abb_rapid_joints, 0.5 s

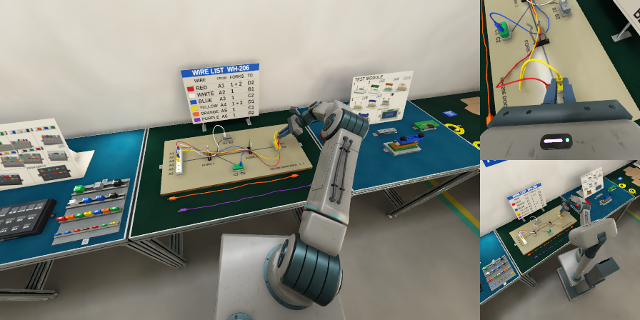R joints 25 67 17 57 26 71 -117, 709 -50 942, 1 67 -75, 100 -2 0, 11. Torso joints 600. Base. Camera -1 152 1605, 62 2 -78, 3 -100 0
MoveAbsJ [24.7,67.0,16.6,57.4,26.4,70.8,-117.2], vmax, fine, tool0;
g_MoveTo 10.8;
Set_torso [600.0];
Set_base [0.0,0.0,0.0];

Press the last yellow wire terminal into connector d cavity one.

MoveAbsJ [24.7,69.5,16.6,56.7,26.1,69.5,-118.2], vmax, fine, tool0;
g_MoveTo 5.0;
